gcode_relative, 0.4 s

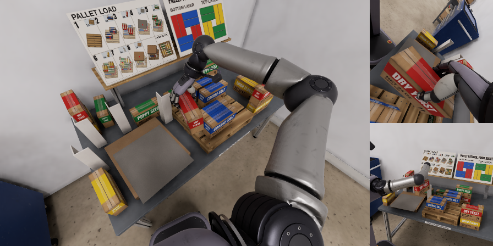R 493 -190 323, 0 -19 -98, 0 98 -19, 51, tips 13 8 105, 18 71 105, 3 71 105, -10 71 102. Base. Head -23 53. Camera 118 -26 730, 56 -24 -80, -39 -92 0

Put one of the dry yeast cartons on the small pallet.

G91 G1 X0.7 Y-1.9 Z-0.7 A0.0 B0.0 C0.0 S36.0
M100 (thumb) -1.9 -13.1 6.6
M100 (index) -0.2 7.6 2.5
M100 (middle) 0.2 4.2 0.8
M100 (ring) -0.1 1.3 0.6
M100 (base) 37.0 -87.8 5.2
